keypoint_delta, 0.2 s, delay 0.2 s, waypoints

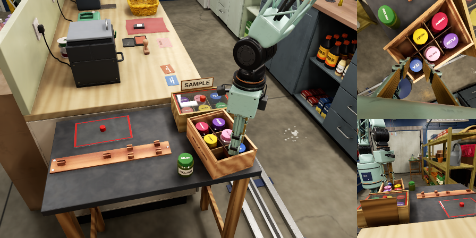R 197 654 648, 0 100 -1, 40 1 92, 47. Base. Camera 740, 0 64 76, 100 0 0

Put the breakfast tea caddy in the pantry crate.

R501501500497500495499500505 B500500500
